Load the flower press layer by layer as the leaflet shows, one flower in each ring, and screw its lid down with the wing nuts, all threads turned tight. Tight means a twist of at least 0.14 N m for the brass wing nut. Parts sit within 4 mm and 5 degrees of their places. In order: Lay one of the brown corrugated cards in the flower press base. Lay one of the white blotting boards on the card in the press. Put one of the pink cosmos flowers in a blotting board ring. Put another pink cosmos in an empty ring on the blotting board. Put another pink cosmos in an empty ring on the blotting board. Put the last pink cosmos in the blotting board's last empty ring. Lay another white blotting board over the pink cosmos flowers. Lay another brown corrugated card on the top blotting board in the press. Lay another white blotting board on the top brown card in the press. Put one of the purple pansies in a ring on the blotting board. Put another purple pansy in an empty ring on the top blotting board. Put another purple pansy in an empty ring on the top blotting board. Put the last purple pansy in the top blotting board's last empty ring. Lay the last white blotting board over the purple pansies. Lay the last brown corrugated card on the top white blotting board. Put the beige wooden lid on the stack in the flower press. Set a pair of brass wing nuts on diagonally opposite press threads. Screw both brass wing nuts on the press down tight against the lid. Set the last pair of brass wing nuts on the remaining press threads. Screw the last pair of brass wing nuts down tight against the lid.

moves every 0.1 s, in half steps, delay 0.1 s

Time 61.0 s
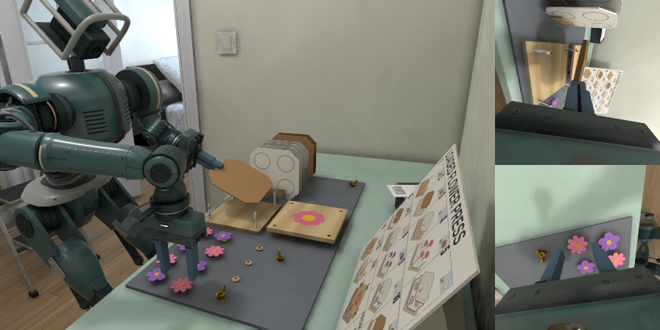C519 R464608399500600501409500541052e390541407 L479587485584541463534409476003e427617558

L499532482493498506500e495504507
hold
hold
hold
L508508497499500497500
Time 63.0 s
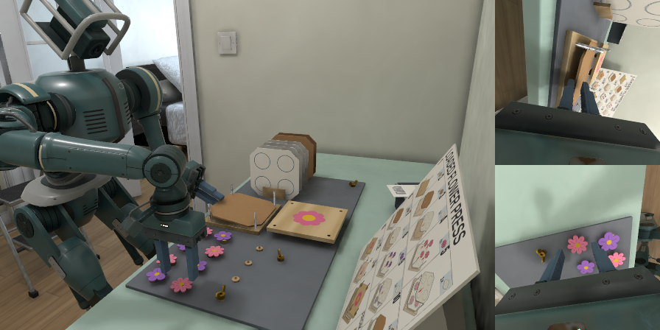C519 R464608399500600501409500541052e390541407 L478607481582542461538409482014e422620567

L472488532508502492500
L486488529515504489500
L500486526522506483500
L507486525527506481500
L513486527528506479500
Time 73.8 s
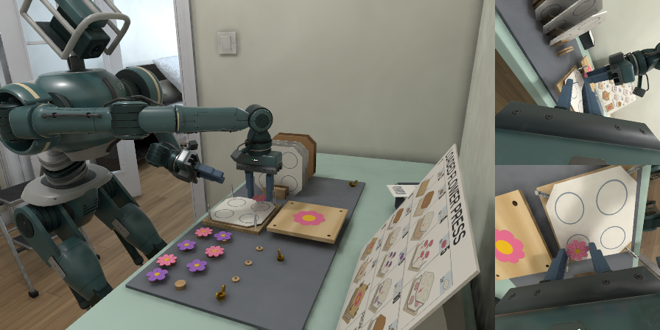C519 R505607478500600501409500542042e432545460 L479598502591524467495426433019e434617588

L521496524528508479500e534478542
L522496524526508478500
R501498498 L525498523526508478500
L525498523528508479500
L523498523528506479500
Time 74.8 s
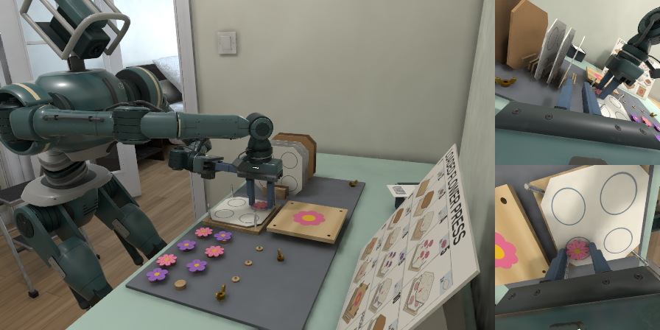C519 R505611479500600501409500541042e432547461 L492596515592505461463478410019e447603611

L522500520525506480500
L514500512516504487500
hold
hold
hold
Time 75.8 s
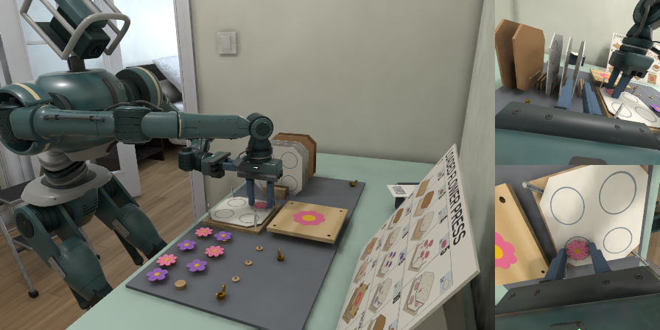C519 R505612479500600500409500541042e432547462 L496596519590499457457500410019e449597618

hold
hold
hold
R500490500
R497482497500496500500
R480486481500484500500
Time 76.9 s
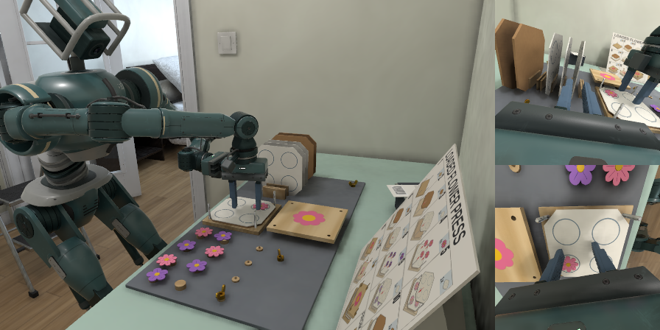C519 R494609470500600500402500518052e425541442 L496596519590499457457500410019e449597618

R447498456499466502500
R445498456500466500500
R445498456500464500500
R447498456499466502500
R449498457499466502500
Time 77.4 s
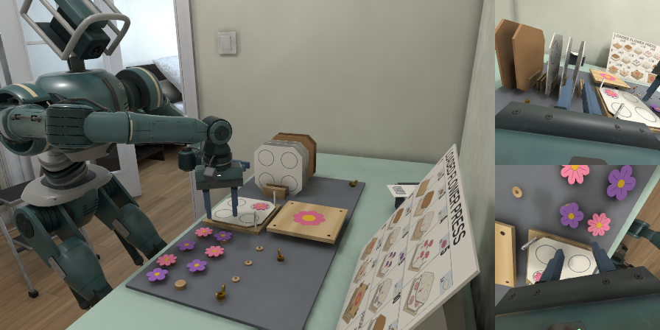C519 R479608458501600500401501485052e412539424 L496596519590499457457500410019e449597618

R451498460499470502500
R471500477499482502500
R490500494
R500500500
hold
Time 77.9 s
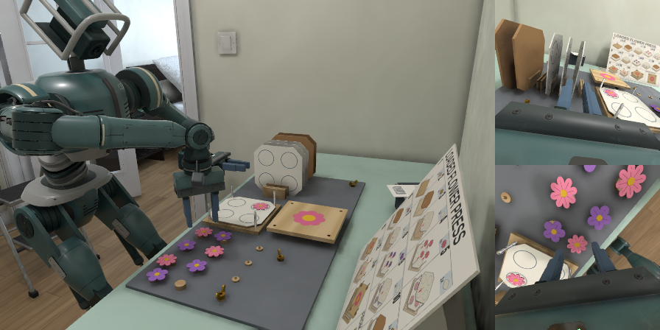C519 R469608450500600499407500464052e403538416 L496596519590499457457500410019e449597618

hold
hold
R502514501502500501500
R502528501
R500532500
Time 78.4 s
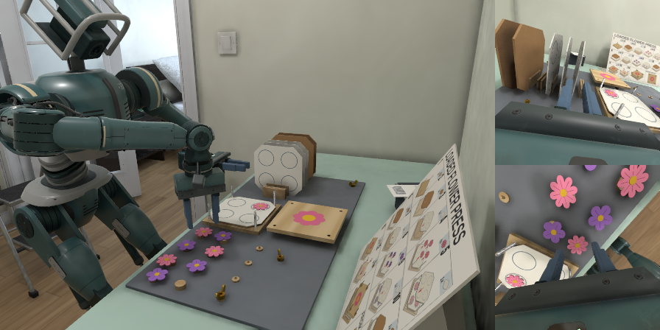C519 R469610450499600500407500464052e404539416 L496596519590499457457500410019e449597618

R500524500
R500512500
R500504500
hold
R500500500500500500488
hold
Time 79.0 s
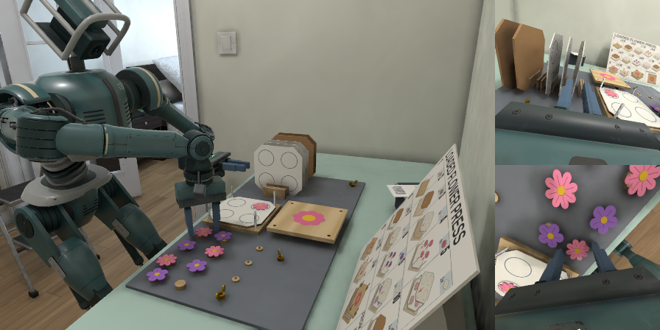C519 R469614450499600500407500464052e404541416 L496596519590499457457500410019e449597618

hold
hold
R503482508
R509452519e507470509
R517430533
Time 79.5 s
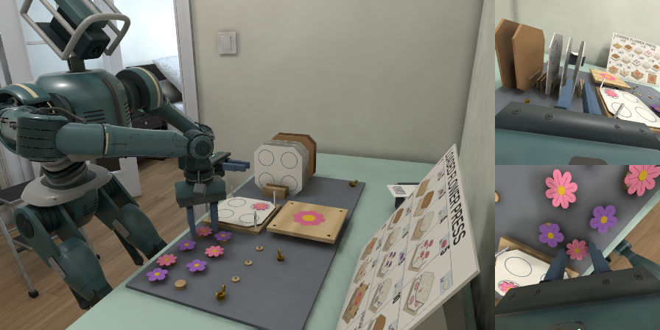C519 R469613451499600500407499464042e405541417 L496596519590499457457500410019e449597618

R526426547
R534442564
R540464575
R542488582
R544508583
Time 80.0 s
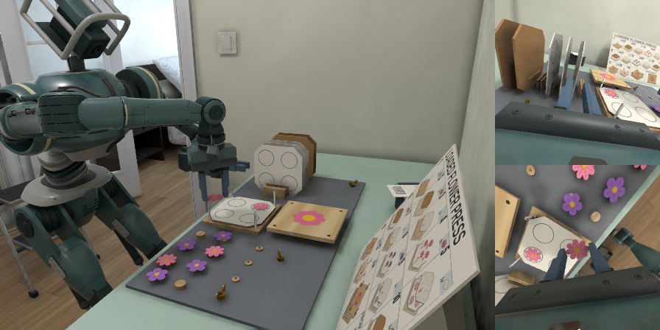C519 R477597465499600500407499464042e413533427 L496596519590499457457500410019e449597618

R541530578
R539550568
R529560551
R516554530
R508538512
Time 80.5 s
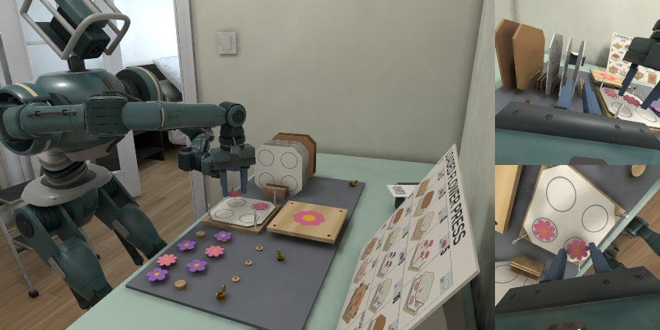C519 R488606485499600500407499464042e426539444 L497596519590499457457500410019e449597618

R503518503
hold
hold
hold
hold
hold
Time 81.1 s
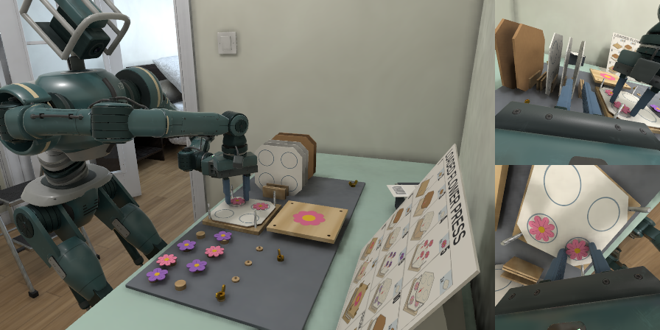C519 R489611486500600500407500464042e427542446 L496596519590499457457500410019e449597618

R497502501502500501500
hold
R500502500500500500510
hold
hold
hold
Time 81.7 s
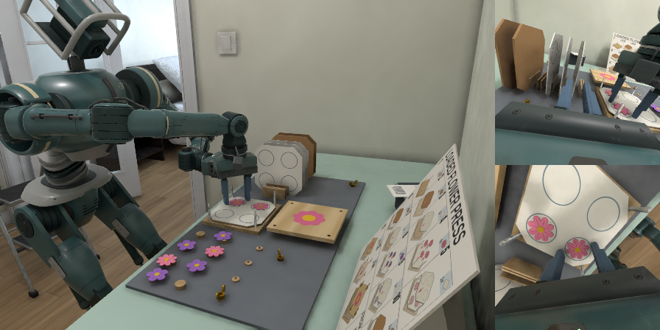C519 R488612487499600500407500464052e427543445 L496596519590499457457500410019e449597618

R500498500
R499490502
R498482495500502500500
R493482465500514500500
R487488432500528500500
R484490413500534500500e467486443
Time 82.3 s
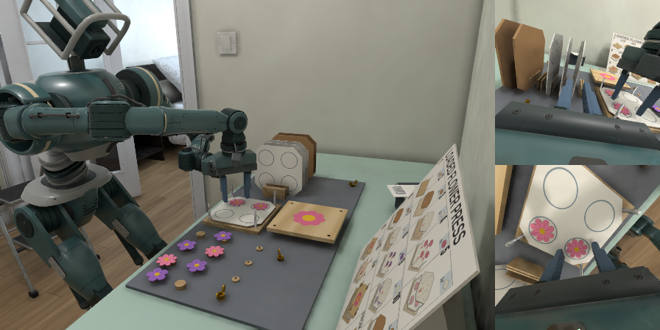C519 R488609484500600500405500469052e425541443 L496596519590499457457500410019e449597618

R484492409500534500500e463486443
R484494409500536500500e463490448
R484496409500536500500
R484496407500536500500
R484500409499536502500
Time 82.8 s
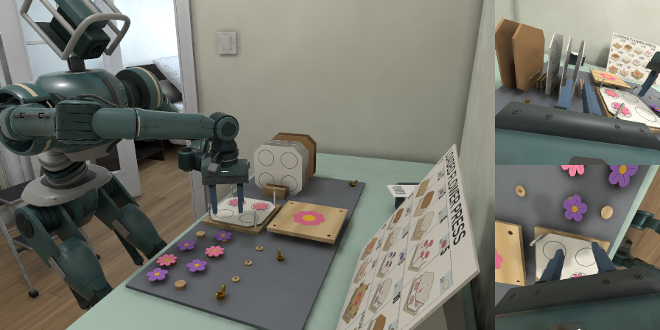C519 R483607459500600501400500502052e416538428 L496596519590499457457500410019e449597618

R484502409499536502500
R484504409500534500500
R484506413500532500500
R486506425500528500500
R492504458500516500500
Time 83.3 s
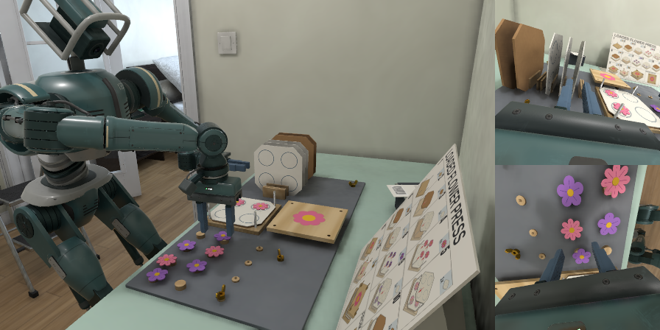C519 R479607434500600501406499534052e406539418 L496596519590499457457500410019e449597618

R497500486500506500500
R500500500
hold
R501502503
R502516501
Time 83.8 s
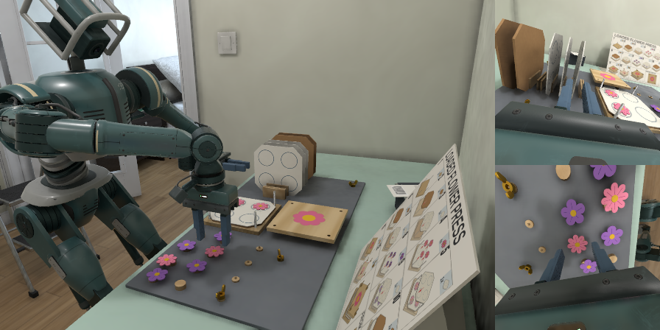C519 R478608428500600501409499541052e404540417 L496596519590499457457500410019e449597618

R502530501498500499500
R500532500
R500526500
R500514500
hold
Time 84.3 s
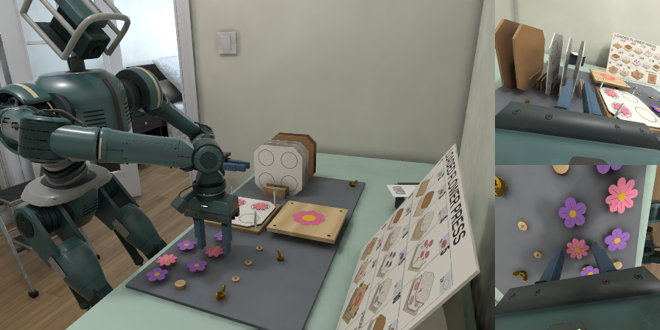C519 R478614428500600500409500541052e405542417 L496596519590499457457500410019e449597618

hold
R500500500500500500489
hold
hold
hold
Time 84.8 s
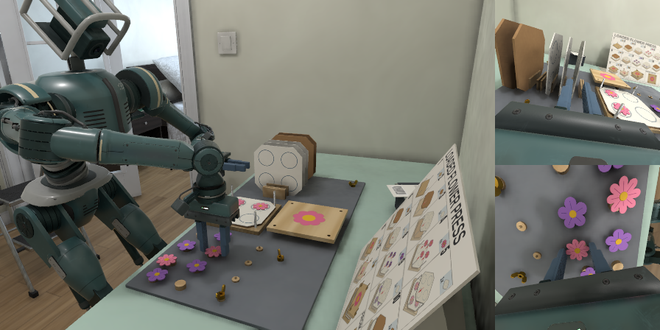C519 R478615428500600500409500541043e405543417 L496596519590499457457500410019e449597618

R502494501
R504464506
R508434516e503460508
R520426536e518460520
R532438559e534474533
R542466576e547486548
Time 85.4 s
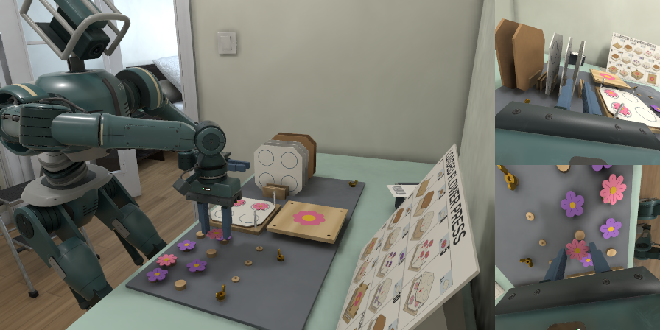C519 R480603432500600500409500541043e407537419 L496596519590499457457500410019e449597618

R548490587
R551502590
R550508588
R540528571
R528546548
